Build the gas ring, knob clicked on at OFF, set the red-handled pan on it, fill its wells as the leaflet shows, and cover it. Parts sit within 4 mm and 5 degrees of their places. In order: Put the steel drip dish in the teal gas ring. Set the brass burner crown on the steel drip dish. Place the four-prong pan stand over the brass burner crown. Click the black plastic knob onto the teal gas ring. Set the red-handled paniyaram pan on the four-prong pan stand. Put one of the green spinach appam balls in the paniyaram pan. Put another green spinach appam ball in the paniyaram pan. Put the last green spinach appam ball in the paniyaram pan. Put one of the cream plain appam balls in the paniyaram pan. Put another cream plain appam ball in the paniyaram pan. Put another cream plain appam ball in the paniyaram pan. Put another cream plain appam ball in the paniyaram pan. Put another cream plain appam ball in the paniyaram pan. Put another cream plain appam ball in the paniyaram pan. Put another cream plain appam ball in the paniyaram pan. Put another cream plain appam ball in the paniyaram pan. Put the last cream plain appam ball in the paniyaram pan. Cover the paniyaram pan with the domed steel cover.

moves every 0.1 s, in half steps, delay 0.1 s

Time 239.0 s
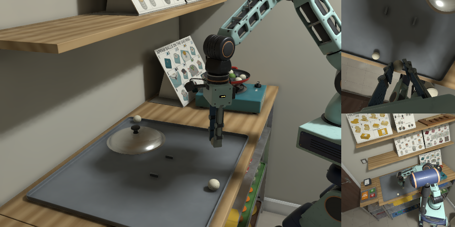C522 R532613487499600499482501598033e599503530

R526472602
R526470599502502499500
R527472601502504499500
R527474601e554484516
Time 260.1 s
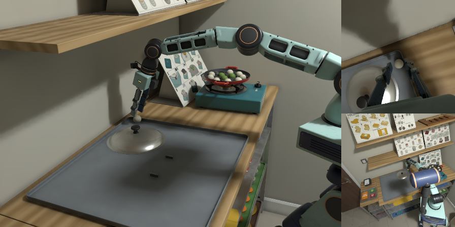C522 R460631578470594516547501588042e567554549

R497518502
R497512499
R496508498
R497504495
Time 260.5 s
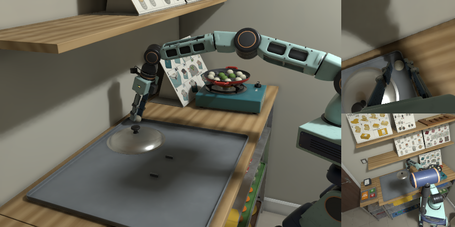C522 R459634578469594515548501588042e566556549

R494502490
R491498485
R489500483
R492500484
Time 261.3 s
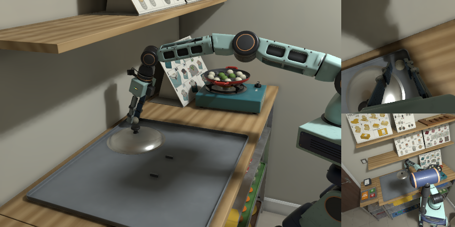C522 R457634573469594516548501588042e565556546

R507478500
R504486500
R500492500
hold
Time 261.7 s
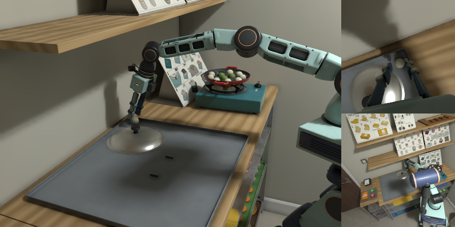C522 R458630573469594516548501588042e566553547

hold
hold
hold
R499514506
R499528510
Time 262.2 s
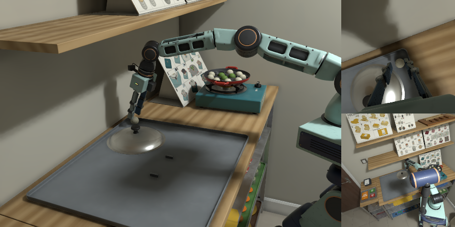C522 R458630573469594515548501588042e565554547

R498530508
R498522504
R497516499
R498510501
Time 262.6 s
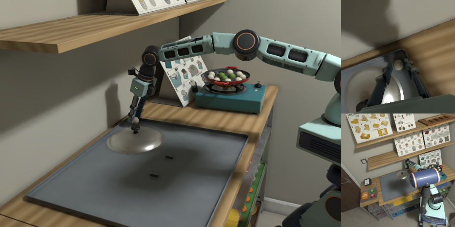C522 R458636575469594515548501588042e565558547

R498504501
hold
hold
R500500500502500499493
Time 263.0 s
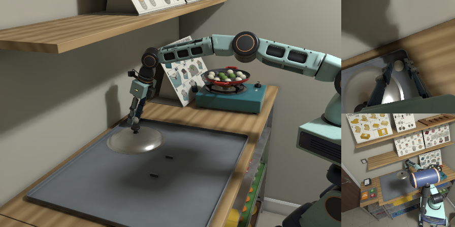C522 R457636575469594516548501588042e564558547

hold
hold
hold
hold
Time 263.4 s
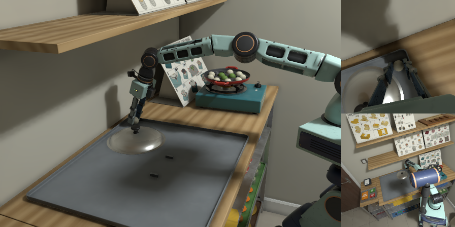C522 R457636575470594516548500588035e564559546

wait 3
R500500500500500500497
R500500500500500500497
R500496500
R500484500
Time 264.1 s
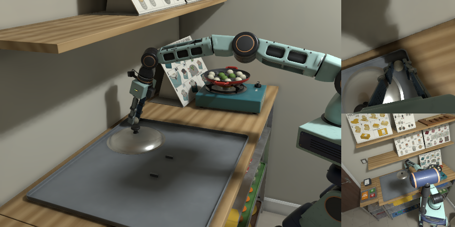C522 R457636575470594516548500588033e564558546

R500470500
R500464500
R500462500
R500468500
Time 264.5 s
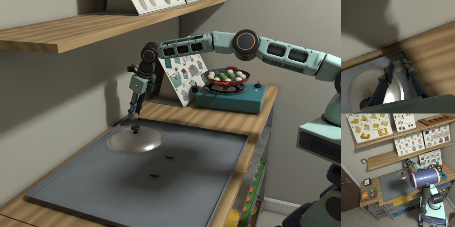C522 R457629575470594516548500588032e565556546

R500478500
R502490499
hold
hold
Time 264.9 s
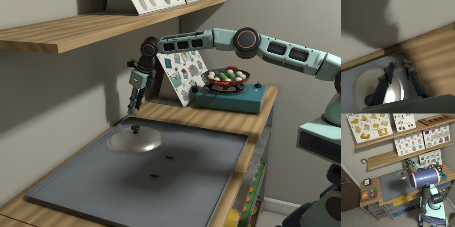C522 R458626575470594516548500588032e565554545

R498500501
hold
hold
R522494512501502502500
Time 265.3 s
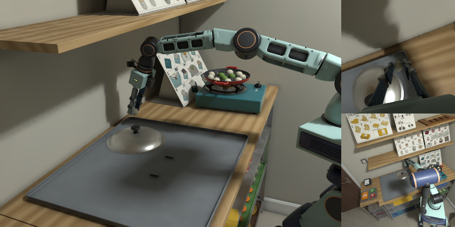C522 R457626575470594516548500588032e565555545

R549490526501506502500
R576482542499510503500e570410553
R593484548499512503500e579408552
R598482552501514502500e578418539
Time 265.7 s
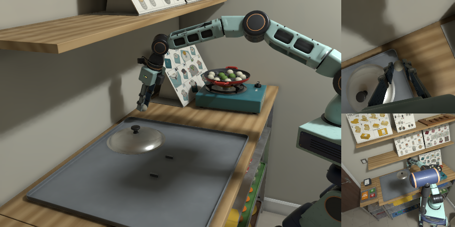C522 R472623583468593519553501585032e578536555

R599480549500514500500e572428526
R599478549499516498500
R601474553499518498500
R598470552500518500500
